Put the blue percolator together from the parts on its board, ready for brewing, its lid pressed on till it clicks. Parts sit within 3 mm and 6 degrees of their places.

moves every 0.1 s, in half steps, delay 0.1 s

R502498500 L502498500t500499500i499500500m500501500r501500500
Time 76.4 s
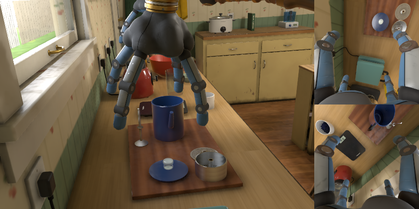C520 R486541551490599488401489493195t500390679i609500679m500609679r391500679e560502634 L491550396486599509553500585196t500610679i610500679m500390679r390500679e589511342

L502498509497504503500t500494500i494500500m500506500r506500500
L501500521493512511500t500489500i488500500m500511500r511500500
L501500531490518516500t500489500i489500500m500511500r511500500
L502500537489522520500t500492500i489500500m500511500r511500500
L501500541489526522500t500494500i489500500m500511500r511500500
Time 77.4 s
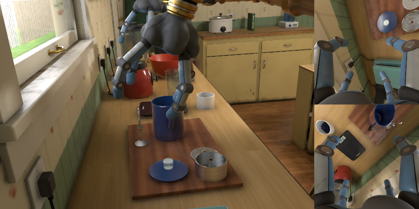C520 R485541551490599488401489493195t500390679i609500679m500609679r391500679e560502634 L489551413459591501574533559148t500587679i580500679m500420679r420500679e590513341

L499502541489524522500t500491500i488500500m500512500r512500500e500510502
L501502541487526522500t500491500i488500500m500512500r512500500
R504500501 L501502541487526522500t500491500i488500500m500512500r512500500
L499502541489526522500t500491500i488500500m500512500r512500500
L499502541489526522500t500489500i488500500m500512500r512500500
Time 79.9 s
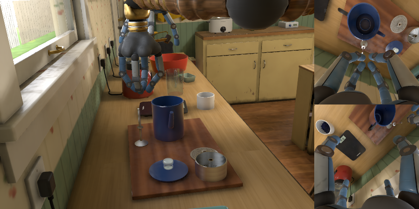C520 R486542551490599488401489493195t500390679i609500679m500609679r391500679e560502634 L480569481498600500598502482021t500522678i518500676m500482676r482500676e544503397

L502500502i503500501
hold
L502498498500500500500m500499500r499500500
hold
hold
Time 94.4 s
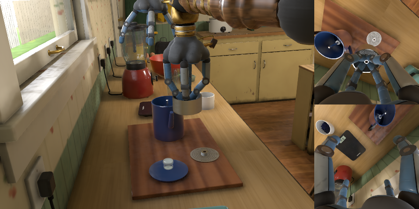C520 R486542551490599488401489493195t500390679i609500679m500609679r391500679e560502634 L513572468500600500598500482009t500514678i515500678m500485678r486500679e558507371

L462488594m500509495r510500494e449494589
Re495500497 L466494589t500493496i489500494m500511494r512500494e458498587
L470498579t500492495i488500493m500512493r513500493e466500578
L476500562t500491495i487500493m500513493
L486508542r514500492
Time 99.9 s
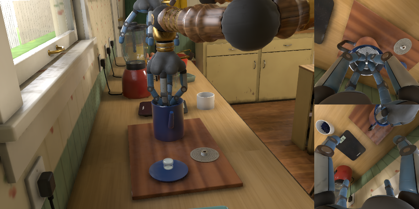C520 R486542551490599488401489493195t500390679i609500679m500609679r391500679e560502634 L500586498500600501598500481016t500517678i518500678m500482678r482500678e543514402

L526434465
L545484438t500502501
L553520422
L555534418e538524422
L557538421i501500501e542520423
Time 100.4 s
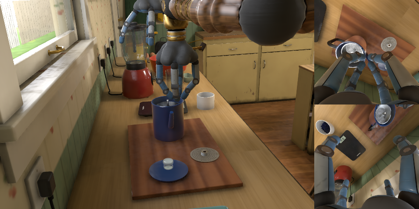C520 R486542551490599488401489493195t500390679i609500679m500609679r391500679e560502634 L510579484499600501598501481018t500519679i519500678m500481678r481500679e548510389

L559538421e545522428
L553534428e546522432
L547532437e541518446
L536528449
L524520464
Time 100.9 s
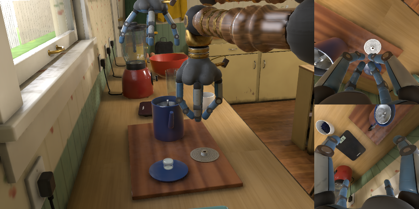C520 R486542551490599488401489493195t500390679i609500679m500609679r391500679e560502634 L524589465499600501598501481019t500519679i520500679m500481678r481500679e561515368

L517512477
L511508486
L508504492
L505502495
L505502497
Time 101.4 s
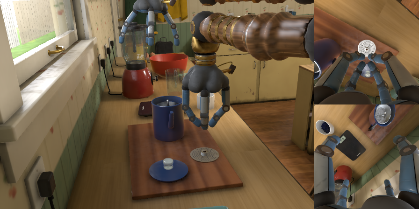C520 R486542551490599488401489493195t500390679i609500679m500609679r391500679e560502634 L527592460500600501598501481019t500519679i520500679m500481678r481500679e566517363

hold
L502498498
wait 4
L502500500
hold
L502498500
hold
hold
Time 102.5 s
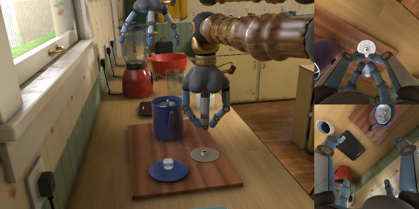C520 R486542551490599488401489493195t500390679i609500679m500609679r391500679e560502634 L528592460500600501598500481019t500519679i520500679m500481678r481500679e566517362

L502528498500498500500t500503500i502500500m500497501r497500500
L500558500t500507500i506500500m500493501r492500500
L500576500i506500500m500493500r493500500e499538514
L500580500498500500500e499536512
L502568498e502536511
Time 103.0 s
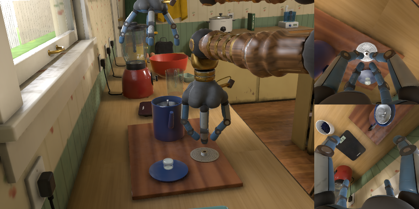C520 R486542551490599488401489493195t500390679i609500679m500609679r391500679e560502634 L527606460501600500598500482031t500526679i525500679m500475679r475500679e566523364

L504548499e505530505
L504530499e503520503
L502516498e502510502
L502508498e500504502
hold
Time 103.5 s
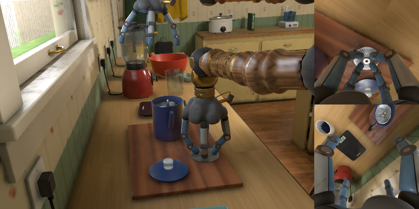C520 R486541551490599488401489493195t500390679i609500679m500609679r391500679e560502634 L527616460501600500598499482033t500526679i525500679m500474679r474500679e567530365

hold
Li501501500
Lt500498500i498501500m500502500r502500500
Lt500492500i493500500m500508500r508500500
Lt500495499i494500498m500505498r506500498
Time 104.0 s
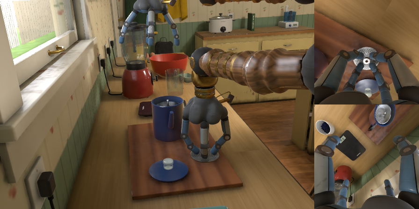C520 R486542551490599488401489493195t500390679i609500679m500609679r391500679e560502634 L527616460500600500598499482032t500526679i525500679m500474679r474500679e567530365

Lt500486493i480500489m500520489r521500489
Lt500478486i467500478m500532479r533500478
Lt500478486i467500478m500533478r534500477
L502496498i469499479
L502488498t500485490i473499481m500525482r528499480
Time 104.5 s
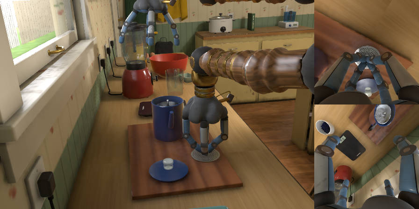C520 R486542551490599488401489493195t500390679i609500679m500609679r391500679e560502634 L527616460500600500598500482005t500512673i513501674m500488674r486501675e567529365

L500468500i472499480m500526481r529499479
L496436507
L493414515e479456510
L486406524e471450518
L480406532e467452527
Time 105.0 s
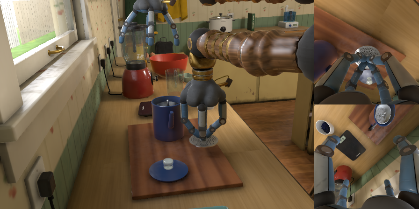C520 R486541551490599488401489493195t500390679i609500679m500609679r391500679e560502634 L525601462500600500598500482005t500512674i513501675m500488674r486501675e565523365

L475410537e463454539
L469418546e461460545
L463432557e456464560
L454446568e453472571
L448466576e452482584
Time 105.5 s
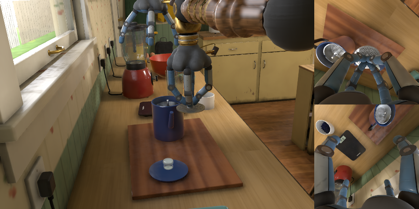C520 R486542551490599488401489493195t500390679i609500679m500609679r391500679e560502634 L516578476501600500598499482005t500512674i513501675m500488674r486501675e554510376

L447482578e459492583
L454492569e466498576
L461500557e475502564
L472506541e483504547
L484508525
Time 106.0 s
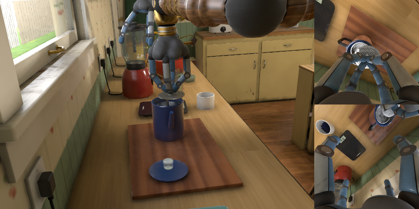C520 R486542551490599488401489493195t500390679i609500679m500609679r391500679e560502634 L502575495501600499598498482005t500512674i513501675m500488674r486501675e543507398

L491508512
L494504507
L499504504
L502504502
hold
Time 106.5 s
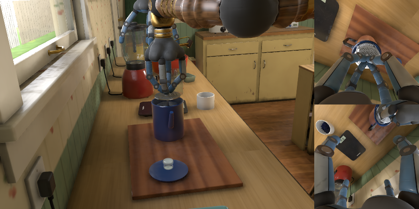C520 R486542551490599488401489493195t500390679i609500679m500609679r391500679e560502634 L500577499501600499598499482005t500512674i513501675m500488674r486501675e542508403

hold
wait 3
L501498496
hold
L503498497
hold
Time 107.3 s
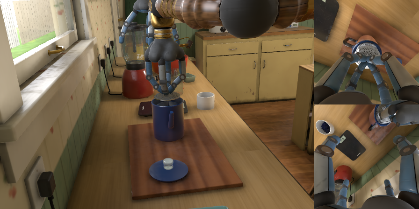C520 R486542551490599488401489493195t500390679i609500679m500609679r391500679e560502634 L500577499500600500598499482005t500512674i513501675m500488674r486501675e542508403

hold
L502508498
L502518498502500502500
L502520498
L505518497
L504520499
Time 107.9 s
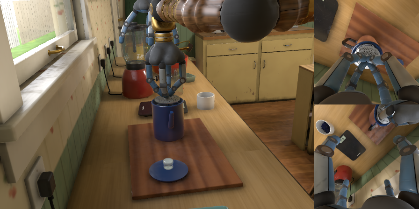C520 R486542551490599488401489493195t500390679i609500679m500609679r391500679e560502634 L499581499500600500598500482005t500512674i513501675m500488674r486501675e542510403

L502520498
L502516498e499506506
L503510497
L503504497
hold
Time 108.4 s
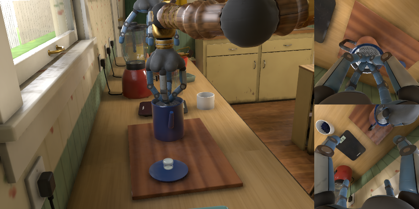C520 R486542551490599488401489493195t500390679i609500679m500609679r391500679e560502634 L500586499500600500598500482005t500512674i513501675m500488674r486501675e542513403

hold
L502498498
Li473499479
Lt500491493i481499486m500517487r520499486
Lt500503500i498499497m500501498r503499497
Lt500512504i511499503m500488504r490499503
Lt500514505i514499504m500485505r488498504
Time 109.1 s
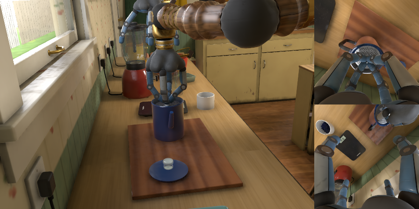C520 R486542551490599488401489493195t500390679i609500679m500609679r391500679e560502634 L500586499500600500598500482006t500513674i513501675m500488674r486501675e542513403

Lt500513505i513499505r488499504
L502494498t500505502i505500502m500495502r495500502
L503470497t500500501
L504446493502498502500t500498500
L510446474506488510500e511476461
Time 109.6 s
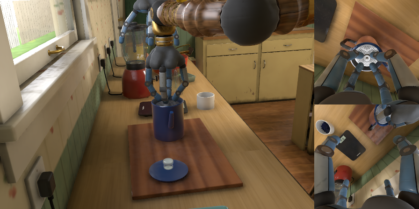C520 R486542551490599488401489493195t500390679i609500679m500609679r391500679e560502634 L500582499499600500598501482033t500527680i526500679m500474679r474500679e542512403

L515460452509480516500e524486432
L516484438512478521500e535506416
L518508436512476521500e542524413
L518520438514476522500e544528422
L518520440514476522500e548528425
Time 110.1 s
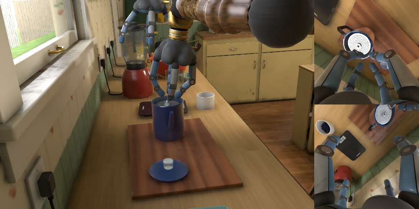C520 R486541551490599488401489493195t500390679i609500679m500609679r391500679e560502634 L502576486483598507599517500032t500526679i526500679m500474679r474500679e550510384

L518518440512476521500
L519518441512476521500
L519518441512476521500
L520520439511474523500
L518520440513474523500e568548444
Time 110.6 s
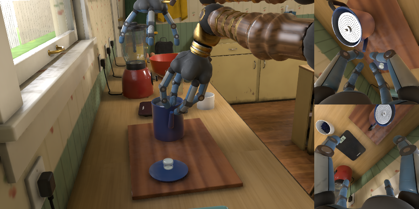C520 R486542551490599488401489493195t500390679i609500679m500609679r391500679e560502634 L506582469458590511588537529032t500526679i526500679m500474679r474500679e566520363

L518520440511476523500e569546448
L518520440511476523500e574554455
L519520443512476521500e577558460
L519520443512476521500e579558467
L517522442511476523500e584562474
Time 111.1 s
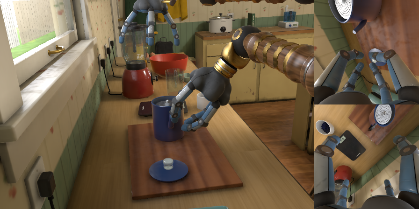C520 R486542551490599488401489493195t500390679i609500679m500609679r391500679e560502634 L510587452437577509569550553032t500526679i526500679m500474679r474500679e587534349

L516520448510478521500e578558481
L514518456508480518500e566548488
L511514468507484514500
L507510479504490509500
L505508487501494504500
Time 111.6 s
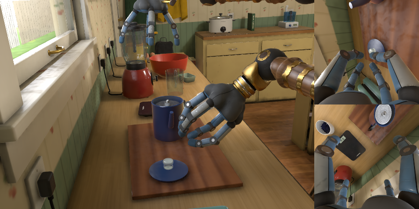C520 R486541551490599488401489493195t500390679i609500679m500609679r391500679e560502634 L513592440424565502549554569032t500526679i526500679m500474679r474500679e608548343

L504504493502496502500
L503502495502498502500
hold
hold
hold
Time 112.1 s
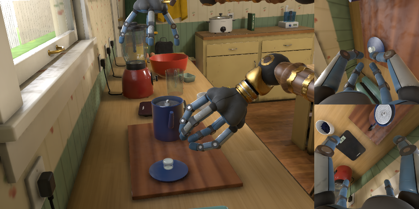C520 R486542551490599488401489493195t500390679i609500679m500609679r391500679e560502634 L513593438423564501546554570032t500526679i526500679m500474679r474500679e612551343

L502498498
hold
L494508501t500505500i505500500m500495500r495500500
L475524503t500507500i507500500m500492500r493500500
L460540503e478514518
L452548504500498502500e475516521
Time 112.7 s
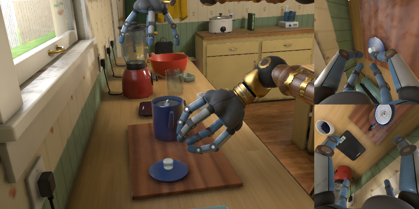C520 R486541551490599488401489493195t500390679i609500679m500609679r391500679e560502634 L511596438423564501546554570040t500530679i529500679m500471679r470500679e611552344

L456544502
L469534499
L482526500
L487520501
L492516500
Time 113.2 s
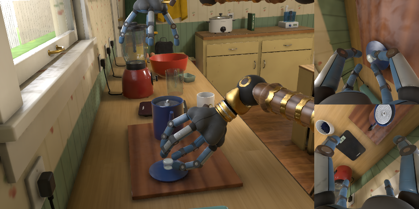C520 R486542551490599488401489493195t500390679i609500679m500609679r391500679e560502634 L500607439422563500545555571047t500533679i533500679m500466679r467500679e607557349

L494512499e491498502
L496508499e491496502
Lt500502500e495500503
hold
Lt500504501r497501501
